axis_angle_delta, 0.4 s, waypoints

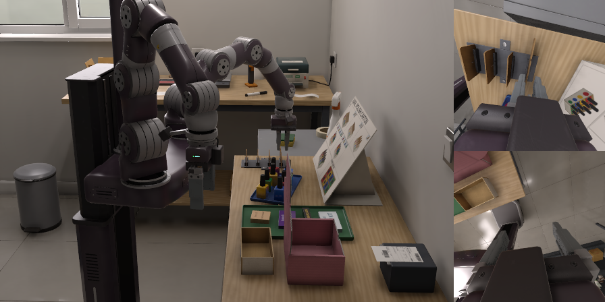R 258 -357 291, 0 0 -100, 0 -100 0, 94. L 329 601 74, -1 -1 -100, 99 17 -1, 20. Base. Camera 558 -1494 821, -20 92 -34, 98 21 -1

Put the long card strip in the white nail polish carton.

right position: 0.0 0.0 0.0
left position: -0.4 -0.1 -2.6; rotation: 0.42 -0.91 -0.02 0.4
